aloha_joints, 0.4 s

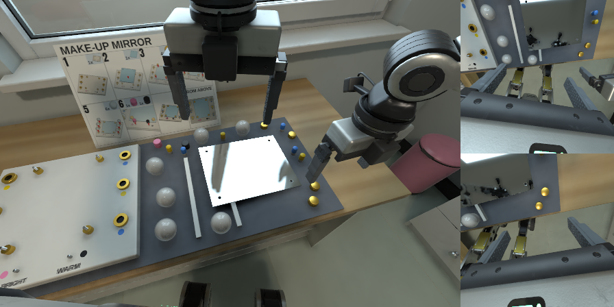R joints 119 49 -125 126 99 -70 49, 349 -190 181, 0 0 -100, 36 -93 0, 110. L joints 107 22 -83 109 -70 97 -90, 341 30 315, 0 0 -100, 0 -100 0, 110. Torso joints 401. Base. Head 5 52. Camera 115 6 507, 61 5 -79, 8 -100 0
[1.872, 0.383, -1.444, 1.908, -1.225, 1.698, -1.576, 1.00, 2.080, 0.863, -2.175, 2.205, 1.720, -1.221, 0.851, 1.00, 0.401, 0.000, 0.000, 0.000, 0.079, 0.907]

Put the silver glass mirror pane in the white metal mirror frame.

[1.875, 0.372, -1.479, 1.831, -1.242, 1.692, -1.441, 1.00, 2.050, 0.798, -2.145, 2.188, 1.733, -1.199, 0.898, 0.65, 0.401, 0.000, 0.000, 0.000, 0.079, 0.907]
